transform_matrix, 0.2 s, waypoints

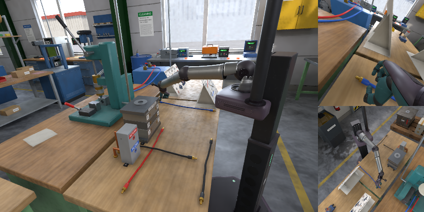R 809 -62 36, 26 8 -96, 31 -95 0, 19, tips 17 23 107, 17 71 107, 6 44 74, -10 40 66, -22 39 59. Base. Camera -277 968 664, 67 -61 -42, -69 -72 -6
matrix: 0.914 0.315 0.256 0.809 0.304 -0.949 0.082 -0.062 0.269 0.003 -0.963 0.036; gripper: 0.019; thumb: 0.017 0.023 0.107; index: 0.017 0.071 0.107; middle: 0.006 0.044 0.074; ring: -0.010 0.040 0.066; little: -0.022 0.039 0.059
base: 0.000 0.000 0.000

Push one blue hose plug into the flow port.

matrix: 0.912 0.322 0.254 0.810 0.310 -0.947 0.086 -0.061 0.268 0.000 -0.963 0.032; gripper: 0.020; little: -0.021 0.039 0.059
